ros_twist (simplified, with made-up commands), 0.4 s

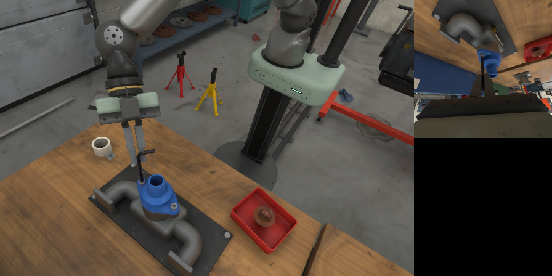R 752 -25 189, 38 56 -73, -83 56 0, 6. Base. Camera 944 229 583, -60 -33 -73, -58 81 11

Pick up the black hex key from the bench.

twist: {linear: {x: 0.001, y: -0.001, z: 0.018}, angular: {x: 0.00, y: 0.00, z: 0.18}}
gripper: {position: 0.000}
cmd_vel: {linear: {x: 0.000, y: 0.000}, angular: {z: 0.000}}
